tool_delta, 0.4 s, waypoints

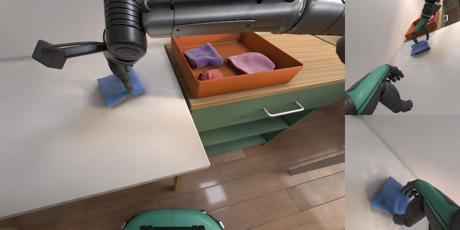R -143 232 298, -8 99 15, -53 -17 83, 59, tips 15 10 124, 21 84 125, 4 84 125, -12 85 122, -27 87 109. L -470 155 169, 9 99 12, -55 15 -82, 66, tips 15 -6 124, 21 -88 125, 4 -88 125, -12 -88 121, -27 -88 110. Base. Head 0 32. Camera 1086, 0 80 59, 100 0 0

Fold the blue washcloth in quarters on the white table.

R500497535501500501501t500500500i500501501m499499501r500500500 L500500500500500500499t500500500i500500500m500500500l499499500 B500500500
